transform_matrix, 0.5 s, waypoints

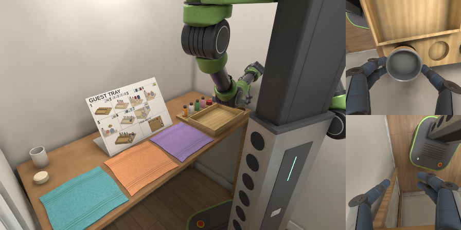R 168 -298 -13, 0 0 -100, -34 94 0, 55, tips 0 -37 146, 12 36 147, -12 36 147. L 436 -283 84, 0 1 -100, 99 11 0, 68, tips 0 44 145, 12 -41 146, -12 -40 146. Base. Camera -519 574 677, 81 -32 -50, -38 -93 -2
right matrix: -0.939 -0.344 -0.001 0.168 -0.344 0.939 0.002 -0.298 0.000 0.002 -1.000 -0.013; gripper: 0.055; thumb: 0.000 -0.037 0.146; index: 0.012 0.036 0.147; middle: -0.012 0.036 0.147
left matrix: -0.112 0.994 -0.003 0.436 0.994 0.112 0.010 -0.283 0.010 -0.001 -1.000 0.084; gripper: 0.068; thumb: 0.000 0.044 0.145; index: 0.012 -0.041 0.146; middle: -0.012 -0.040 0.146
base: 0.000 0.000 0.000

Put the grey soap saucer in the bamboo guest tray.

right matrix: -0.939 -0.343 0.004 0.167 -0.343 0.940 -0.002 -0.298 -0.003 -0.003 -1.000 -0.013; thumb: 0.000 -0.036 0.145
left matrix: -0.112 0.994 -0.001 0.437 0.994 0.112 0.006 -0.286 0.006 0.000 -1.000 0.054; gripper: 0.053; thumb: 0.000 0.028 0.143; index: 0.012 -0.027 0.144; middle: -0.012 -0.026 0.145
base: 0.000 0.001 0.000
